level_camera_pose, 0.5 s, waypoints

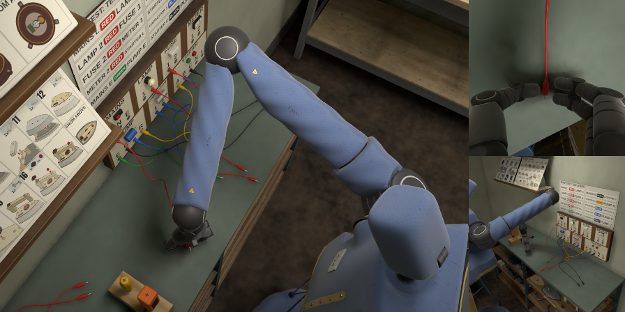R -48 1464 478, -6 99 12, 90 0 44, 22, tips 0 -23 159, 15 21 160, -15 21 160. Base. Camera 1489, 6 87 48, 100 -7 0
R488866369494599512590500544022t500500500i500500500m500500500 B500500500

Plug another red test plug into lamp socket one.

R488872370493599513590500543022m500501500
